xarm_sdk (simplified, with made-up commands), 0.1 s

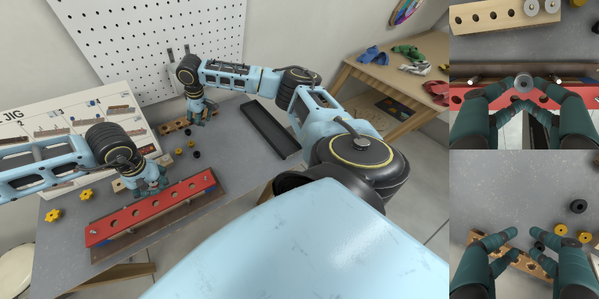R 532 -282 101, 4 -7 -100, -31 95 -8, 16, tips 19 -17 129, 19 15 129, -19 15 129, -19 -16 129. L 386 -2 112, 2 -1 -100, -22 -98 1, 23, tips 19 19 130, 19 -20 131, -19 -6 126, -19 5 126. Base. Camera 110 -48 576, 43 -37 -82, -64 -76 0
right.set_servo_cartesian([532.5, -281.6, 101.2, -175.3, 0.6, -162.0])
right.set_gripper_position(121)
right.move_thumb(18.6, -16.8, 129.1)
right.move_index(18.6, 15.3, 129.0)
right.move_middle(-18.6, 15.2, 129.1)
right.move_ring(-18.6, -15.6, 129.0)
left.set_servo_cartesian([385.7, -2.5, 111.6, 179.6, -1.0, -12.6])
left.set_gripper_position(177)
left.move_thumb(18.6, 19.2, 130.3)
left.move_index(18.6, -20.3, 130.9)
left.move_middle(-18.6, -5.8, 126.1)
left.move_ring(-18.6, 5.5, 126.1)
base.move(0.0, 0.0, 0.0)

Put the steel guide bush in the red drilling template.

right.set_servo_cartesian([572.5, -239.9, 69.2, -171.9, 2.1, -161.9])
right.set_gripper_position(68)
right.move_thumb(18.6, -15.5, 128.6)
right.move_index(18.6, 13.6, 128.7)
right.move_middle(-18.6, 14.0, 128.8)
right.move_ring(-18.6, -13.9, 128.7)
left.set_servo_cartesian([359.6, 63.6, 120.5, 180.1, -0.1, -12.7])
left.set_gripper_position(63)
left.move_thumb(18.6, 2.3, 124.2)
left.move_index(18.6, 7.1, 118.9)
left.move_middle(-18.6, 5.0, 120.2)
left.move_ring(-18.6, -5.3, 120.3)
